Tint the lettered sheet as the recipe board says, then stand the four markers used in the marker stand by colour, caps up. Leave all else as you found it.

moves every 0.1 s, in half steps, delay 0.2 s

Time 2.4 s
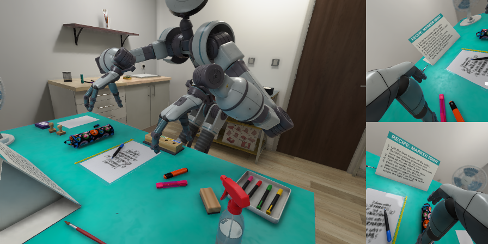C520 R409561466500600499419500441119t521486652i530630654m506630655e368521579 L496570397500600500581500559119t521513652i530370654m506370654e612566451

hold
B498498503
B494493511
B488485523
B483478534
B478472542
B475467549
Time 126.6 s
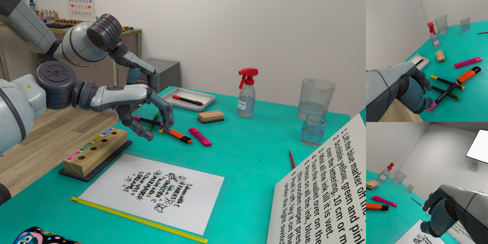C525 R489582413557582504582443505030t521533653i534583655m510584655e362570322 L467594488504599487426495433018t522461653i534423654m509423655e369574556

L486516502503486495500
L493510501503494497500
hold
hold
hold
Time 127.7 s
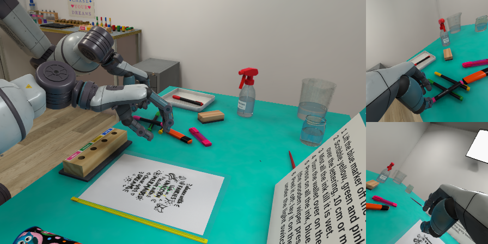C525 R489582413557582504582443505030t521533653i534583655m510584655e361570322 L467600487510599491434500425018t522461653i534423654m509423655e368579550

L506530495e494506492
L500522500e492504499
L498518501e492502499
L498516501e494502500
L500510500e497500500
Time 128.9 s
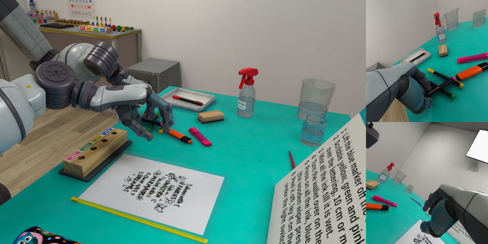C525 R489582413557582504582443505030t521533653i534583655m510584655e361570322 L470609484511599492434501424017t522461653i534423654m509424653e367580548

L499504498i500504500
L499504498t500502500i500504500m500500501
L499504498t500499500i499500500
Lt500494498i499501499m499502499
Lt501488497i499502499m499503499
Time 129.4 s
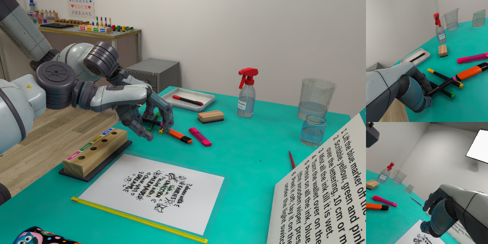C525 R489582413557582504582443505030t521533653i534583655m510584655e361570322 L470608484511599492434501425012t522460653i534428655m509427654e367580548

Lt501489497i500504498m499504498
L499500498m500504499
L499494498i499505499
R500500503 L500486500i499505499
R499500511 L501476502498502501500m500505498
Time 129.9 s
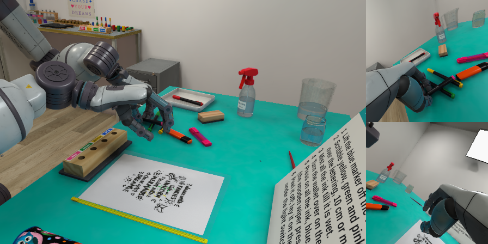C525 R489582413557582504582443505030t521533653i534583655m510584655e361570322 L470608484510599491434500425009t522456652i534427654m509427654e367581548

R498500531 L507458502498508504500
R496500551 L511440504497514508500e534476518
R494500576e525518555 L518426506496522511500e545466528
R494500595e530520569 L522424507495530512500
R493500606e532522581 L524436506495534515500
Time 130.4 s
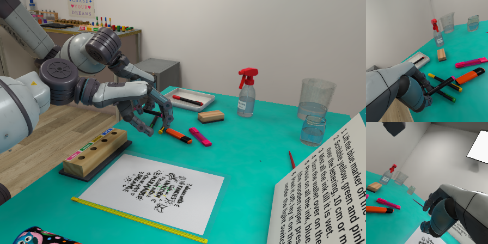C525 R488582426557582504582443505030t521533653i534583655m510584655e365572329 L472594484503599488425495434009t522457652i534427655m509427654e374576552

R493500606e529520583 L524452506496534517500
R491500594e525516576 L525472505496534517500
R494498579e520512564 L525486505496534517500
R497500555e512508545 L526492506497534515500
R497500534e508504528 L525494505500534516500
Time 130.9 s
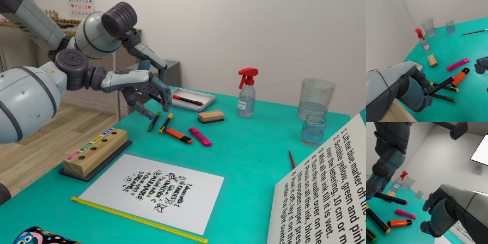C525 R486582449557582504582443505030t521533653i534583655m510584655e372577349 L477585485487598487411482457009t522457652i534427655m509427654e384567558

R497500515 L527492504500534516500
L524496503500532516500
L521496503500530513500
L517496501499526511500
L514496501499518508500
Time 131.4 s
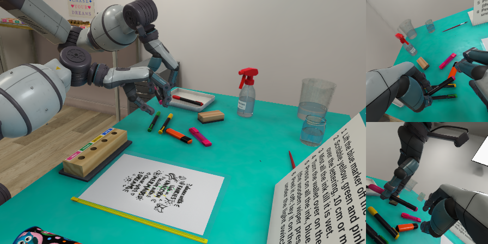C525 R486582453557582504582443505030t521533653i534583655m510584655e373578353 L483584487469595496406469487009t522457652i534427655m509427654e394560560

L510498502500510506500
hold
hold
hold
hold
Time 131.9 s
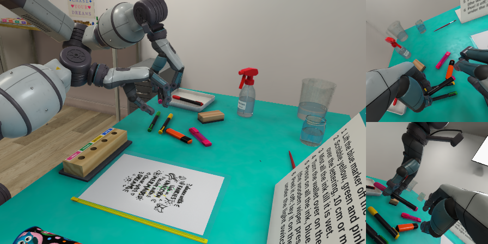C525 R486582453557582504582443505030t521533653i534583655m510584655e373578353 L484583487465594498406465494009t522457652i534427655m509427654e397558559

R503500503500500503500t500503500i500497500m499498500
R505498506499498508500i500497499
R508496512500498516500t501507499i499496499m500497499
R508496519501498523500t500501500i500499500m500498500
R508496528501498523500
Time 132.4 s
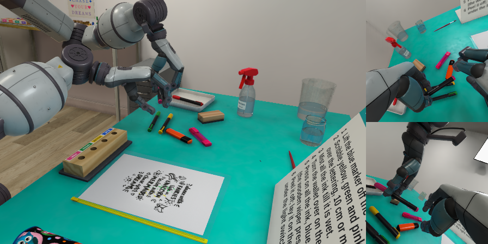C525 R487582455550586504586450506022t522538653i534579654m509581654e375576354 L484583487466594497406465494009t522457652i534427655m509427654e397558559

R506496532500498518500e533480527
R502498533499498511500
R499496533500498506500
R496500535
R498500531
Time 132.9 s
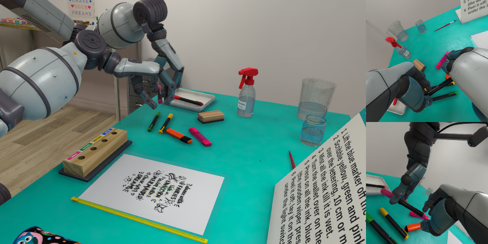C525 R487582463539592505591460508024t522536653i534580655m509580655e382573362 L484583487466594497406465494009t522457652i534427655m509427654e397558559

R497500524
R498500513
R500500506
hold
hold
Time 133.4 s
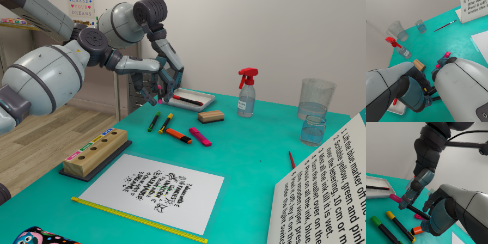C525 R487582468539592505592460508024t522536653i534580655m509580655e383573366 L484583487466594497406465494009t522457652i534427655m509427654e397558559

hold
R498500501t500504500i500496500m500496500
Rt500505500i500494500m500495500
R497500500498500501500t500505500i500494500m500495500
Rt500505500i500494500m500495500
R500500500t500505500m500495500
Rt500500499i499499500m500494500
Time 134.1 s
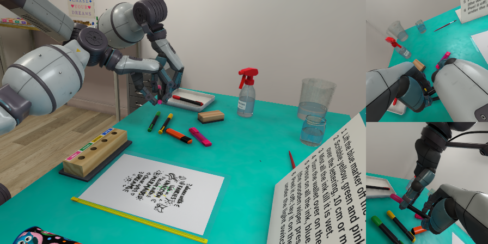C525 R486582468539592505592461508013t522541654i534574655m509575655e383573366 L484583487466594497406465494009t522457652i534427654m509427654e397558560

Rt500504499i499496499m500499499
Rt500508497i499495498m500498498
Rt501510497
hold
Rt501510497i499494498m500496498 Lt500489497i499507498m499507497
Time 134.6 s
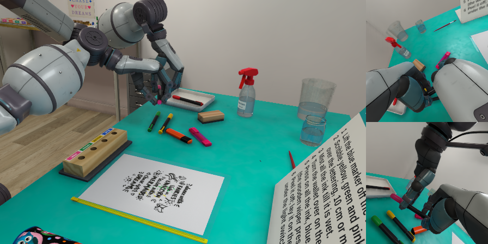C525 R486582468539592505592461508011t522542653i534573655m509573655e383573366 L484583487465594497406465494009t522457653i534428654m509428654e397558560

Rt501517495i498490497m499492497 Lt501481493i498511496m499510495
Rt502525491i497486495m499488495 Lt502478493i498512496m499511495
Lt502477492m499511495
R500500497t503525491i498486495
R500500494m499489495
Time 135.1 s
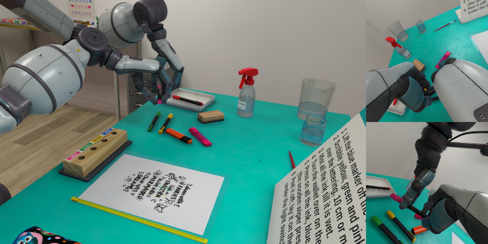C525 R486582468539592505592461508009t521543653i533572655m509572654e383573366 L484583487465594497406465494008t522456653i533428654m509428653e397558559

R502500490
R503502485
R503502479
R502502475e499496477
R504500471
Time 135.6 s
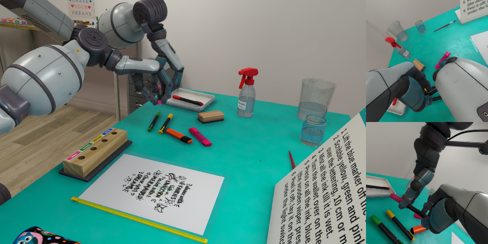C525 R486582466539592505592461508009t523543653i535572655m509572654e383573365 L484583486466594497406465494008t522456653i534428655m509428653e397558559

R502500475
R502502475
R504502471
R505500469
R503500476
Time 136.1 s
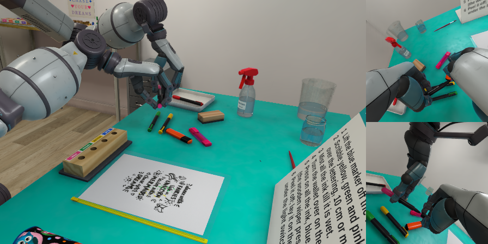C525 R487582459539592505592461508009t522543653i535572655m509572654e381573359 L484583487466594497406465494008t522456653i534428655m509428653e397558560

R501500483
hold
hold
hold
hold
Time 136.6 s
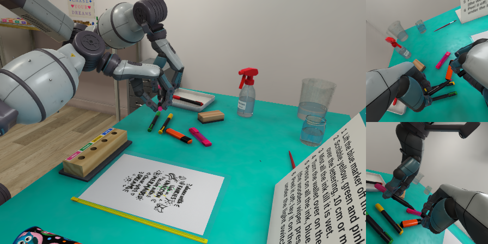C525 R488582455539592505592461508009t522543653i535572655m509572654e381573356 L484583487466594497406465494008t522456653i534428655m509428653e397558560

R497496481500504500500t502524491i497487495m499490495e498498486 Lt501480493
R492490460500506497500t501521493i497488496m499491496e491500471 Lt501482494i498510496m499510496
R486480431499512496500t501519493i497489496m499492496e479502454 Lt501484495i498509496m499509496
R482472408499516496500t501518494i498490496e470502447 Lt501485495m499508496
R479468395497518497500t501517494e467500439 Lt501485495i499508497
R479470392497518497500t502517495i498491497m500493497e465500438 Lt501486496m500507497
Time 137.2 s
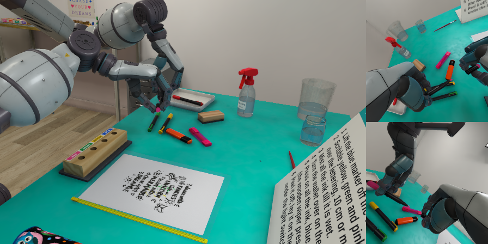C525 R486579445541591502591459502009t521543653i534572655m509573654e377573347 L484583487466594497406465494008t521457653i533428654m509428653e397558560

R479470392497520497500t502516495i498491497e467498439 L499500496502502499500i499507498
R480470391497520497500e465496440 L501500486505504496500t501486496
R479478389497520497500e459496440 L503502461512508492500
R479486386496520495500e455496441 L503504432518514490500t501487496
R479492386496520495500e452496441 L503504405525518486500
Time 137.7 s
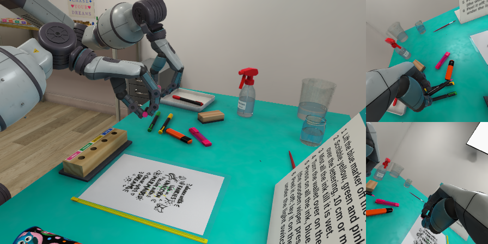C525 R480571416544590494589456488009t521543653i534572655m509573654e367572331 L485583485467594500406467495008t521457653i533428654m509428653e399558558

R478496388499520496500e451494442 L504506394528520484500
R478498388499520496500e448494445 L503506390528522481500
R479496389496520495500e446490446 L504506391527522482500
R477496390496520495500e447488448 L503506392527522482500
R479496389496520495500e446486449 L503508392527522482500
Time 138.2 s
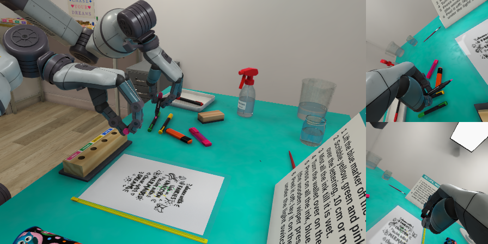C525 R474570386546588485583452473009t521543653i534572655m509573654e353571316 L486585461483595526402481505008t521457653i533428654m509428653e414561540

R478500388497520497500t501515495i499492497e446486452 L502512391530522482500
R479496389499520496500e447484453 L504508391528522481500
R479498389499520496500e447482453 L503510392527522482500
R479498389496518495500e447480456 L503510395525522484500
R479496386496520495500e448478458 L502516407524520485500
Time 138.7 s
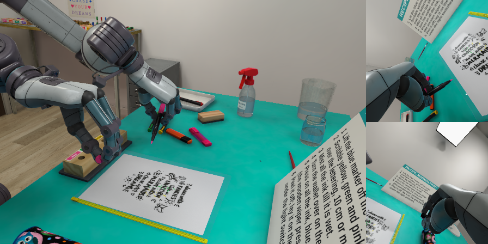C525 R467569353545585474575448459009t521543653i534572655m509573654e339566303 L488587431508584553403495523008t521457653i533428654m509428653e426563516

R479496389496520495500e451476461 L500524423521516487500
R480498391497520497500e452476465 L501536455512510492500
R480498396499518496500e454478468 L503544482
R484498419497514497500e465482475 L503544500499502498500
R489498447497510497500e479488484 L506534500
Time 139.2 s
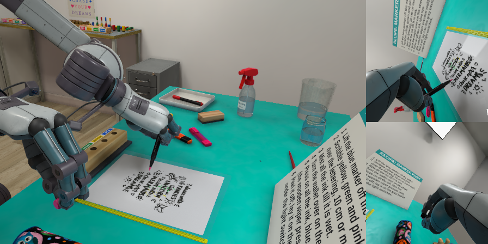C525 R462568326544583465565444449009t521543653i534572655m509573654e325560293 L489592414522574563406499534008t521457653i533428654m509428653e430564501

R495496473 L520516496
L532510491
L541504489
L543502489i499505498
Rt502516496 L545500488
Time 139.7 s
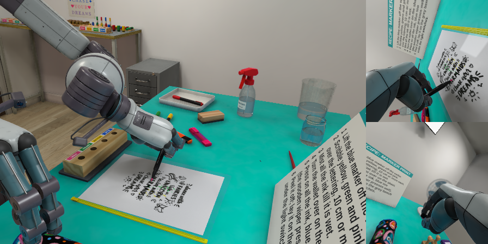C525 R460567316543582462561443446009t521543653i534572655m509573654e322558291 L493598413523574563406500534008t521457653i533429654m510428654e430565499

L545500488
L542500491
L533500493e512486487
L508500501
L485500510
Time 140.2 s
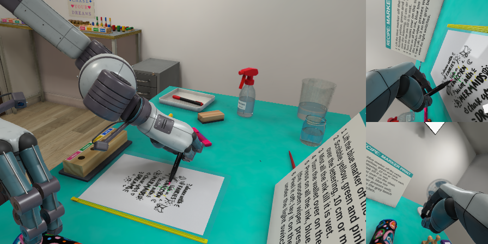C525 R460567316543582462561443446009t521543654i534572655m509573654e322558291 L505598410523574563406500534008t521457653i533429654m510428654e433562494

L466502516
L460500518
L457502518
L459502519
L460502518
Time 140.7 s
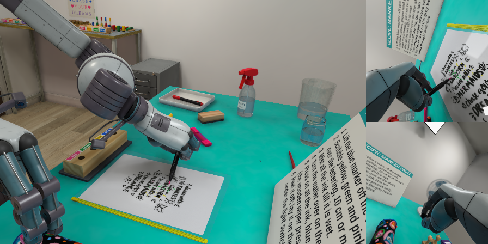C525 R460567316543582462561443446009t521543654i534572655m509573654e322558291 L499598413523575562406500535008t521457653i533428654m509429654e430564500

L469500516e494502518
L491500508
L516502497
L533502490
L542502488
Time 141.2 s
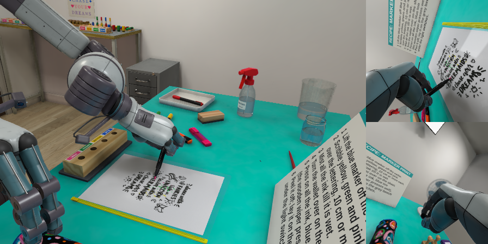C525 R460567316543582462561443446009t521543654i534572655m509573654e322558291 L492598417523575562406500535008t521457653i533429654m509429654e429565503

L546500489
L546500489
Rt503516495 L542500488
L535500491e514488485
L513500500
